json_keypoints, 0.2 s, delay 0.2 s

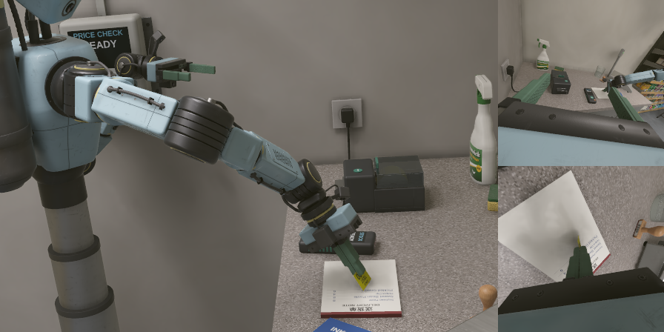R 369 -595 45, 26 -46 -85, 41 -74 53, 0. L 407 26 345, 48 -88 -7, -87 -48 10, 110. Camera -461 -1576 747, 49 80 -34, 83 -55 -10
{"right": {"points": [336.8, -540.1, 146.3, 364.4, -587.8, 39.2, 372.7, -602.6, 49.8]}, "left": {"points": [349.6, 131.6, 353.4, 350.1, -4.8, 351.3, 463.3, 57.7, 338.7]}}

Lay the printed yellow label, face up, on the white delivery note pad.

{"right": {"points": [336.8, -540.1, 146.5, 356.0, -573.0, 28.8, 380.8, -617.4, 60.5]}}
